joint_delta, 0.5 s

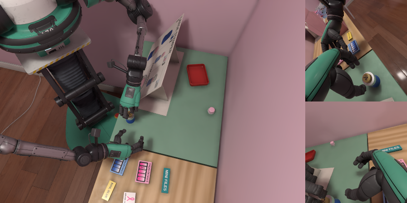R joints 86 23 -132 76 -142 -21 -65, 473 52 117, -39 71 -59, 90 44 -7, 62, tips 15 8 124, 24 86 126, 6 85 125, -10 40 66, -21 39 60. L joints 5 42 -27 123 48 -64 -14, 362 109 124, 0 -1 -100, -58 81 -1, 50, tips 15 -14 124, 24 -80 126, 6 -79 125, -10 -40 66, -22 -39 60. Torso joints 358. Base. Camera 723 -54 939, -35 29 -89, 62 79 2

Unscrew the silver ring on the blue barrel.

R451384428311408271508500t500500500m500500500r500500500l500500500 L500500500500501500500500t500500500i500500500m500500500r499500500l500500500 B500500500
